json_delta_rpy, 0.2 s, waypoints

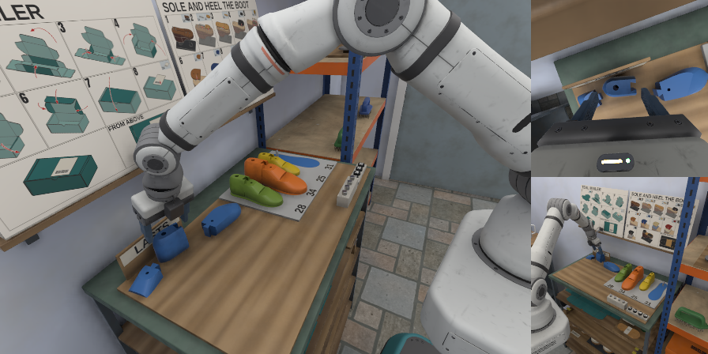R 653 382 103, 34 0 -94, 1 -100 0, 78. Base. Camera 145 565 501, 61 -61 -51, -73 -68 -7

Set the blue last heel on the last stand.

{"arm": {"position": {"x": 8.0, "y": 1.3, "z": -10.3}}, "base": {"forward": 0.2, "left": 0.0, "turn_left": 0.0}}
